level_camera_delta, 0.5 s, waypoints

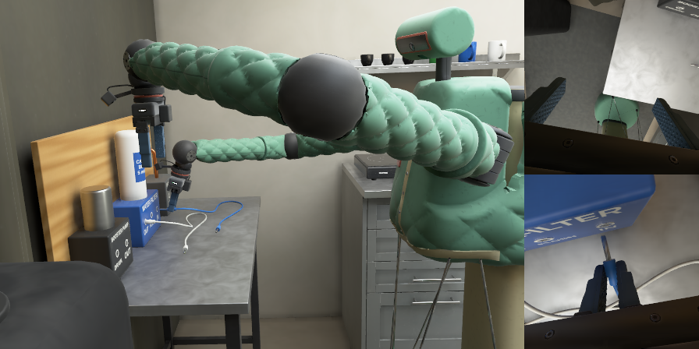R -341 442 1567, -30 95 1, 3 0 100, 14. L -247 161 990, 0 100 0, 2 0 100, 110. Base. Camera 523, -1 21 98, 100 4 0

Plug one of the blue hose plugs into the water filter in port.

R486500506500500501486 L500500500500500500500
